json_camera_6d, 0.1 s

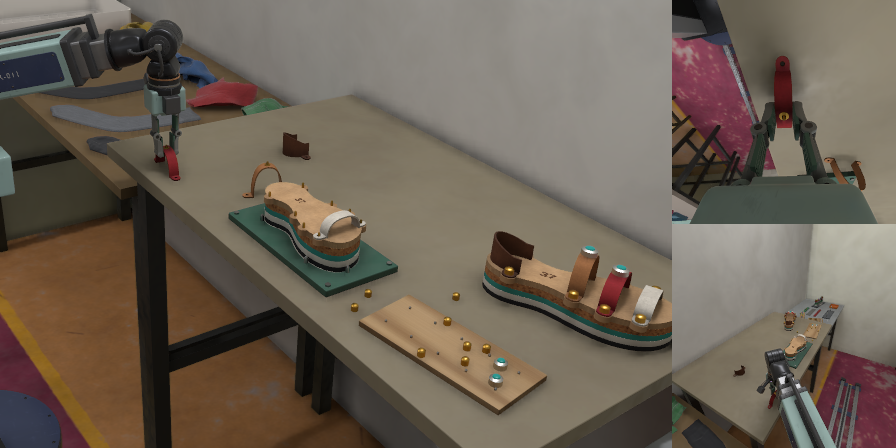R -355 -160 1790, -7 88 48, 86 -20 48, 20. Base. Camera 795, 7 -87 -48
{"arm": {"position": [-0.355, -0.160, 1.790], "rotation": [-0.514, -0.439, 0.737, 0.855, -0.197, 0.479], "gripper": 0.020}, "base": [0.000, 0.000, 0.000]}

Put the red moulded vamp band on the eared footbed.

{"arm": {"position": [-0.339, -0.173, 1.775], "rotation": [-0.398, -0.461, 0.793, 0.915, -0.138, 0.379], "gripper": 0.012}, "base": [0.000, 0.000, 0.000]}
